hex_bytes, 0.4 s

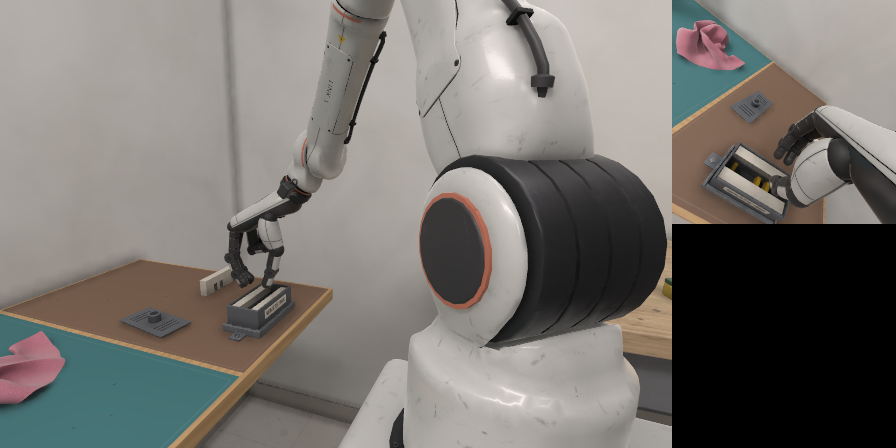R -164 294 750, -1 100 -1, -94 -1 35, 27, tips 21 43 177, 34 90 178, 9 91 178, -14 58 87, -31 56 79. Base. Camera 1190, 0 23 97, 100 0 0

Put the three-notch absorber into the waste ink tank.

7478E752D73A7557FBBDC8007F48007FE80D80080080E8007FF80281F801801813800800800
